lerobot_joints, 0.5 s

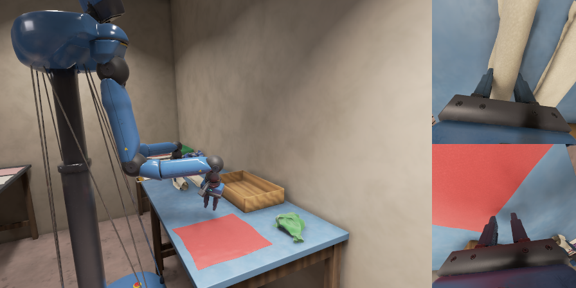R joints 18 1 93 19 -100 -66, 426 -254 83, 1 34 -94, -76 61 22, 30. L joints 20 1 87 0 -88 -108, 417 339 38, 0 0 -100, 100 4 0, 45. Torso joints 787. Base. Camera 83 -1223 541, 36 92 -17, 93 -37 -4
{"right_j1.pos": 18.4, "right_j2.pos": 1.0, "right_j3.pos": 92.9, "right_j4.pos": 19.3, "right_j5.pos": -99.6, "right_j6.pos": -65.9, "right_grip.pos": 32, "left_j1.pos": 20.1, "left_j2.pos": 0.8, "left_j3.pos": 87.4, "left_j4.pos": 0.1, "left_j5.pos": -88.1, "left_j6.pos": -107.7, "left_grip.pos": 47, "t1.pos": 786.5, "forward.pos": 0.0, "left.pos": 0.0, "turn_left.pos": 0.0}

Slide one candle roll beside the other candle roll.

{"right_j1.pos": 18.4, "right_j2.pos": 1.0, "right_j3.pos": 92.9, "right_j4.pos": 19.3, "right_j5.pos": -99.6, "right_j6.pos": -65.9, "right_grip.pos": 32, "left_j1.pos": 18.8, "left_j2.pos": 5.5, "left_j3.pos": 78.3, "left_j4.pos": 0.1, "left_j5.pos": -83.6, "left_j6.pos": -106.5, "left_grip.pos": 44, "t1.pos": 786.6, "forward.pos": -0.1, "left.pos": 0.1, "turn_left.pos": 0.0}
